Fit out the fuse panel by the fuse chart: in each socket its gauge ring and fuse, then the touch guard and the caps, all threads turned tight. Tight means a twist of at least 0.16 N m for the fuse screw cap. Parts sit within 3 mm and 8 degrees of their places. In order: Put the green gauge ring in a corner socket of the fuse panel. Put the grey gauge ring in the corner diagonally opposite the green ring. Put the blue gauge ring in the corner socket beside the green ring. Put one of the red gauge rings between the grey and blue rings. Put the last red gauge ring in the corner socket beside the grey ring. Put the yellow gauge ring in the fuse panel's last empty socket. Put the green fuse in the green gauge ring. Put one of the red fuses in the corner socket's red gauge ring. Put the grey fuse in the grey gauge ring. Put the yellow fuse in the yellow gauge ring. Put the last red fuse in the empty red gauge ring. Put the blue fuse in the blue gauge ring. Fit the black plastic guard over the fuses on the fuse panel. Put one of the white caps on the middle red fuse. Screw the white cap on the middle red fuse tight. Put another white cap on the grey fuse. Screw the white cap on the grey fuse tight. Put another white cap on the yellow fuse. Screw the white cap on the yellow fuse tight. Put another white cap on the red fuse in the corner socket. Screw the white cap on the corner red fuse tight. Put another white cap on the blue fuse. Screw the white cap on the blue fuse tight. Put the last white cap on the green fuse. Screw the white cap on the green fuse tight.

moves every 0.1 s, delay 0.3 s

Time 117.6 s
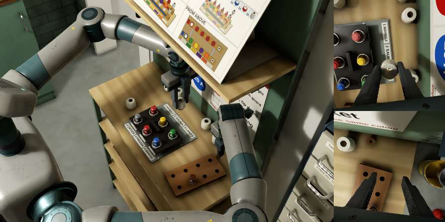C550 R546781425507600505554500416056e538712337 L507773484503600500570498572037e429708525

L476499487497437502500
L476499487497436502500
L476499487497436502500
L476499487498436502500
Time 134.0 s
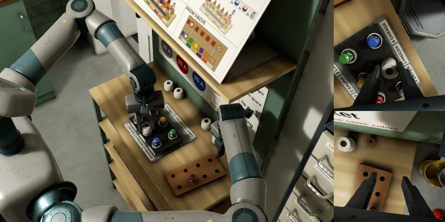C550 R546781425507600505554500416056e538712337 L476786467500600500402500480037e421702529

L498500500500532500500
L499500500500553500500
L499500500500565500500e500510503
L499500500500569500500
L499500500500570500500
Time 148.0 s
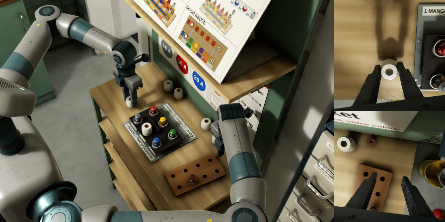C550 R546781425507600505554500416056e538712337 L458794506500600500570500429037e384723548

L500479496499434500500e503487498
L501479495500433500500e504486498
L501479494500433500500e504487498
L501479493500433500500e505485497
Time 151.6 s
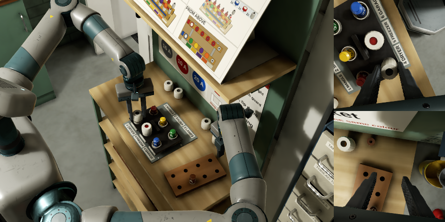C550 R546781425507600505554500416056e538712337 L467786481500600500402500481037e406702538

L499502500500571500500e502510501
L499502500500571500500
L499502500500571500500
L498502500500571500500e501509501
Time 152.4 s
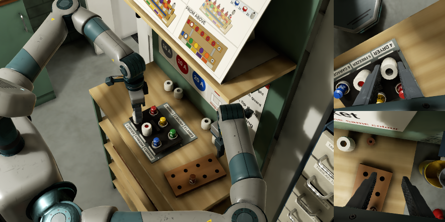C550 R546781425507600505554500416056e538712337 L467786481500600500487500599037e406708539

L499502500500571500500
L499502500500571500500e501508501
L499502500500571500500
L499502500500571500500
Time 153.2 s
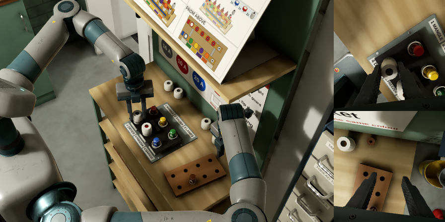C550 R546781425507600505554500416056e538713337 L467787481500600500600500503037e406712539

L499502500500570500500
L499502500500570500500e500506501
L499502500500567500500
L499502500500548500500
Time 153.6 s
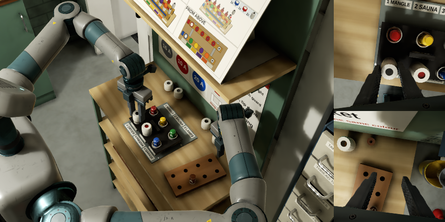C550 R546781425507600505554500416056e538712337 L467787481500600500569500428037e406714540

L499502500500526500500
hold
hold
hold
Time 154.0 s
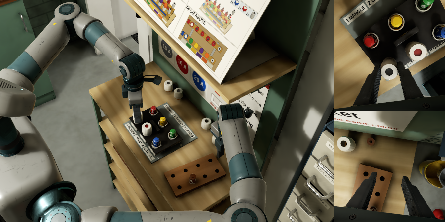C550 R546781425507600505554500416056e538712337 L467787481500600500508500400037e406716540

hold
L499502500500500500510
hold
hold
hold
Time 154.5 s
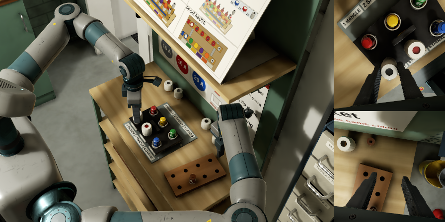C550 R546781425507600505554500416056e538712337 L467787481500600500504500400037e406716540

L499498499500488499500
L499498499500466499500e499496500
L499498500500445500500
L499497500500434500500
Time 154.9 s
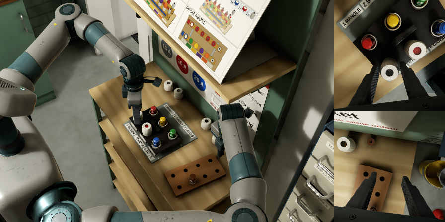C550 R546781425507600505554500416056e538712337 L467787481500600500506500400047e406716540

L499497500500431500500
L499497499500430500500e501493499
L499498499500430500500
L499497500500430500500
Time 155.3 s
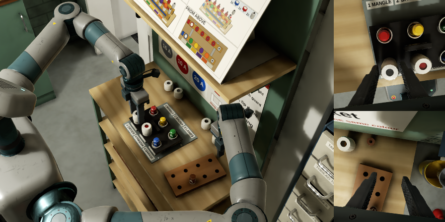C550 R546781425507600505554500416056e538713337 L467787481500600500561500421047e406715540

L499498500500430500500e500493499
L499498500500430499500
L500499500500430499500
L499499499500430499500
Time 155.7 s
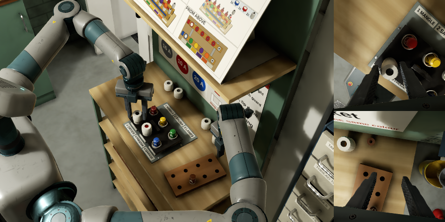C550 R546781425507600505554500416056e538712337 L467786481500600500600500503047e406712539

L499500500499430500500e500495499
L499499499499430500500
L499499500500430500500
L499499499500430500500
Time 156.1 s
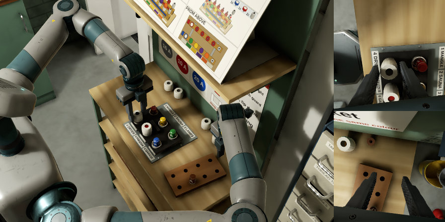C550 R546781425507600505554500416056e538712337 L467786481500600500565500576047e406710539

L499499500500430500500e501493498
L499499500500430500500
L499499500500430500500
L499500500500430500500e501493498
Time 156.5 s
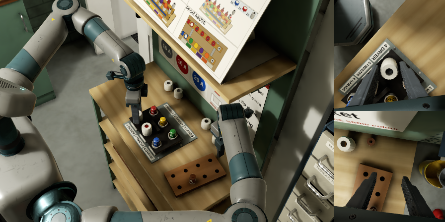C550 R546781425507600505554500416056e538712337 L467786481500600500488500599047e406708539

L499499500501430500500
L499499500501430500500
L499499499500430500500
L499499499500429499500e500492498
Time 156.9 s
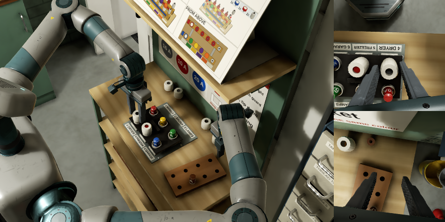C550 R546781425507600505554500416056e538712337 L467786481500600500425500566047e406705538

L499499500500442499500
L498499500500464500500
hold
hold
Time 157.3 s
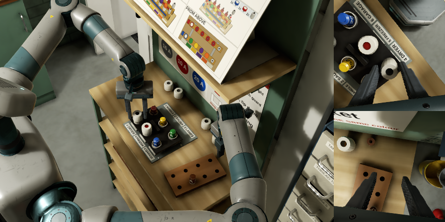C550 R546781425507600505554500416056e538712337 L467786481500600500401500489047e406703538

hold
hold
L499499499500500500460
L499499499500500500460
L499499499500500500460
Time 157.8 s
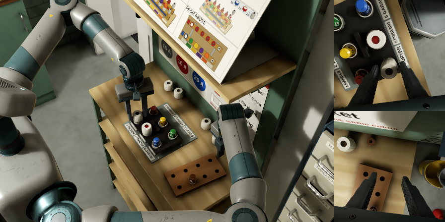C550 R546781425507600505554500416056e538712337 L467786481500600500405500468047e406701537

L499499499500500500490
L499499499500504500490
L499500499500523500490
L499500499500546500500
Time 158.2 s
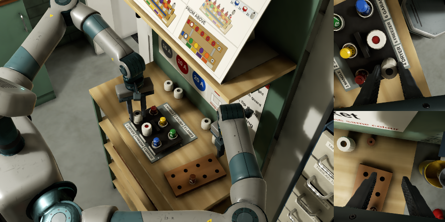C550 R546781425507600505554500416056e538712337 L467786481500600500405500468036e406701537

L499500499500562500500e501509502
L499500499500568500500
L499500499500570500500
L498500499500571500500e500509502
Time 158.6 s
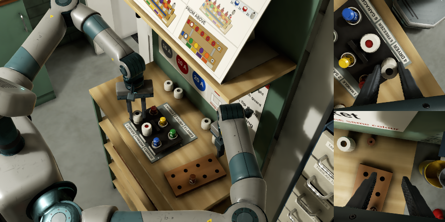C550 R546781425507600505554500416056e538712337 L467786481500600500400500509036e406703538

L498500500500571500500
L498500500500571500500
L498500500500571500500e500508502
L498500500500571500500
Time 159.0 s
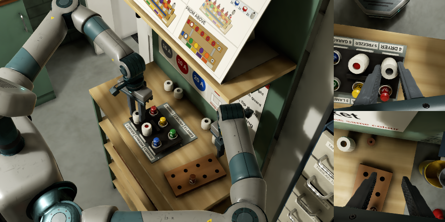C550 R546781425507600505554500416056e538712337 L467786481500600500439500580036e406706538

L498500500500570500500
L498500500500570500500
L498500500500570500500e501509501
L498500500500570500500
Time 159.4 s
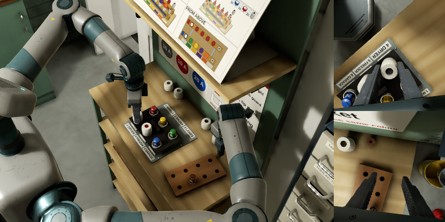C550 R546781425507600505554500416056e538712337 L467786481500600500508500600036e406707539

L498500500500570500500
L498500500500570500500e500505501
L498500500500571500500
L499500501500571500500
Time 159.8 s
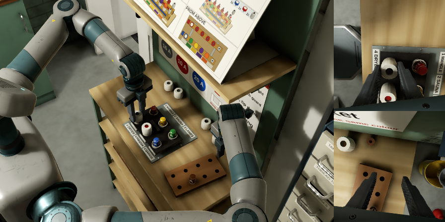C550 R546781425507600505554500416056e538712337 L467786481500600500579500561036e406710539

L499500501500570500500
L499500501500570500500e500506501
L499500501500570500500
L499500501501570500500
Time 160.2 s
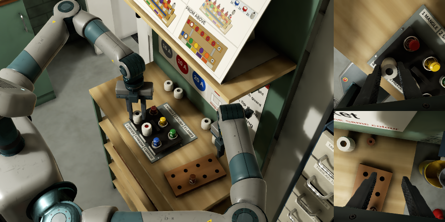C550 R546781425507600505554500416056e538712337 L467787481500600500598500482036e406712539

L499500500501570500500
L499500500500566499500e501506500
L499500500500547500500
L499500500500525500500
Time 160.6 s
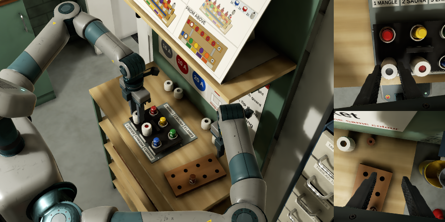C550 R546781425507600505554500416056e538713337 L467787481500600500544500410036e406715540

hold
hold
hold
hold
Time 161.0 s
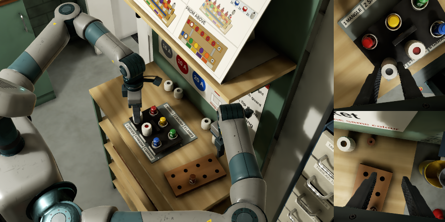C550 R546781425507600505554500416056e538712337 L467787481500600500504500400036e406715540

L499500500500500500510
hold
hold
hold
L499498500500488499500
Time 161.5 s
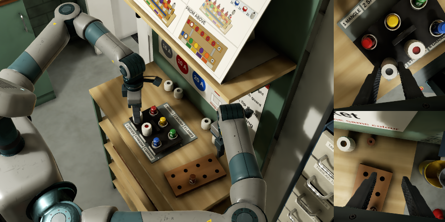C550 R546781425507600505554500416056e538712337 L467787481500600500504500400047e406715540

L499498500500466499500
L499498500500445500500
L499499499500434500500e501494499
L499499499500431500500
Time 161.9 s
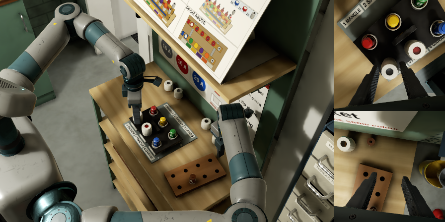C550 R546781425507600505554500416056e538712337 L467787481500600500506500400046e406716540

L499498499500430500500
L499498500500430500500
L499498500500430500500e501495499
L499499500500430500500
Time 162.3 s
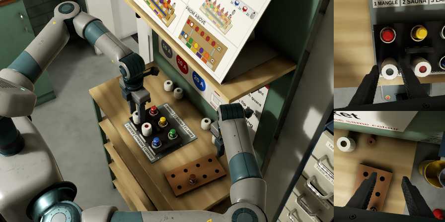C550 R546781425507600505554500416056e538712337 L467787481500600500569500428046e406714540

L499499500500430500500e500492499
L499499499500430499500
L499498499500430499500
L499499500500430499500e500495499
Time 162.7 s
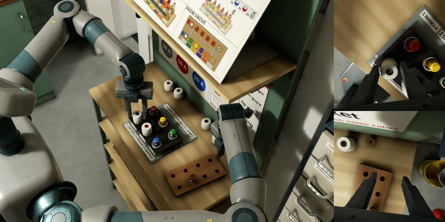C550 R546781425507600505554500416056e538712337 L467786481500600500599500513046e406711539

L499499500500430500500
L499499500500430500500e500493499
L499499499500430500500
L499499500500430500500
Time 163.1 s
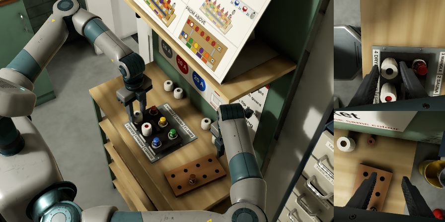C550 R546781425507600505554500416056e538712337 L467786481500600500565500576046e406710539

L499499499500430499500e501494498
L499499500500430499500
L499499500500430500500e500491498
L499499500500430500500
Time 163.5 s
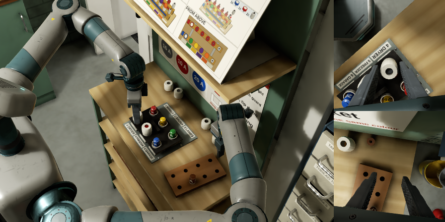C550 R546781425507600505554500416056e538712337 L467786481500600500478500597046e406707539

L499499500500429500500
L499500499500430500500e501492498
L499499499500430500500
L499499500500442500500
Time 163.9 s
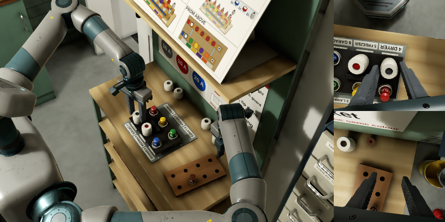C550 R546781425507600505554500416056e538712337 L467786481500600500413500549046e406704538

L499499500500464500500
L499499500
hold
hold
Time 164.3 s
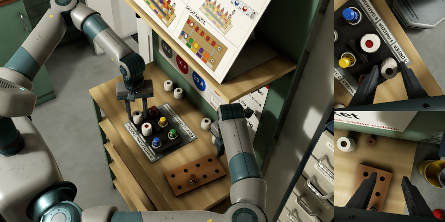C550 R546781425507600505554500416056e538712337 L467786481500600500403500475046e406701537

hold
L499499499500500500460
L499499499500500500460
L499499499500500500463
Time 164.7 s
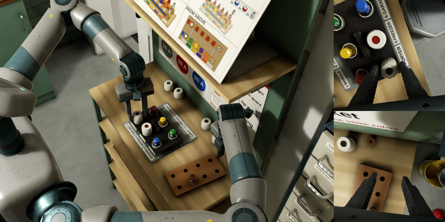C550 R546781425507600505554500416056e538712337 L467786481500600500405500468046e406701537

hold
L499499499500504500500
L499499499500523500500
L499500500500546500500e500506502
L499500500500562500500
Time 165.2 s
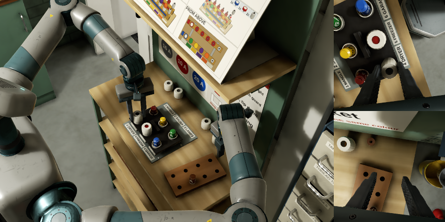C550 R546781425507600505554500416056e538712337 L467786481500600500405500468036e406701537

L499500499500568500500
L499500499500569500500
L499500499500570500500e501510502
L498500500500570500500
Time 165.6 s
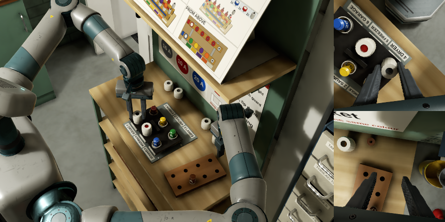C550 R546781425507600505554500416056e538712337 L467786481500600500402500520036e406702538

L498500500500570500500
L498500500500570500500e500509502
L498500500500570500500
L498500500500570500500
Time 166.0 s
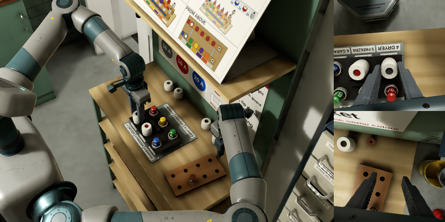C550 R546781425507600505554500416056e538712337 L467786481500600500457500590036e406707539

L498500500500570500500e501508501
L498500500500571500500
L498500500500571500500
L498500500500570500500e501505500
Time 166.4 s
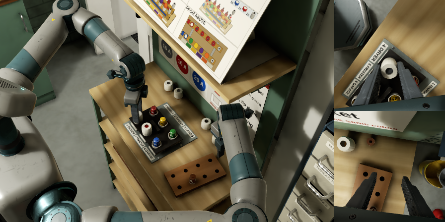C550 R546781425507600505554500416056e538712337 L467786481500600500528500596036e406709539

L498500500500570500500
L499500500500570500500
L499500500500570500500
L499500501500570500500e502507500
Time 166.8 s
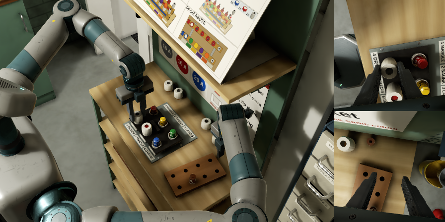C550 R546781425507600505554500416056e538712337 L467786481500600500590500543036e406711539

L499500501500570500500
L499500501500570500500
L499500501500570500500
L499500500500570500500e500505501
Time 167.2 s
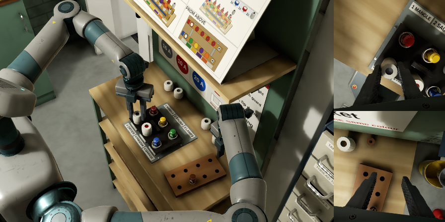C550 R546781425507600505554500416056e538712337 L467787481500600500593500462036e406713540

L499500500500567500500
L499500500500547500500
L499500500500525499500
hold
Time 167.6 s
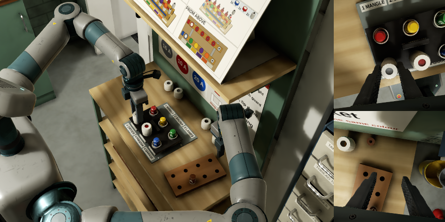C550 R546781425507600505554500416056e538712337 L467787481500600500535500406036e406715540

hold
hold
L499500500500500500500
L499500500500500500510
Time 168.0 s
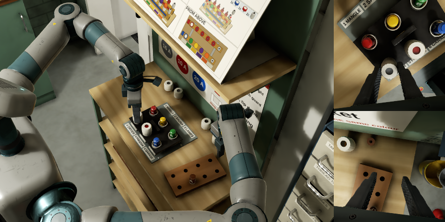C550 R546781425507600505554500416056e538712337 L467787481500600500504500400036e406716540

hold
hold
hold
L499498499500488500500
L499498500500466500500
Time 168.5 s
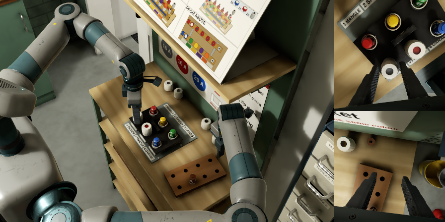C550 R546781425507600505554500416056e538712337 L467787481500600500504500400046e406716540

L499498500500446500500e502495498
L499499500500434500500
L499498499500431500500
L499498499500430500500e501495499
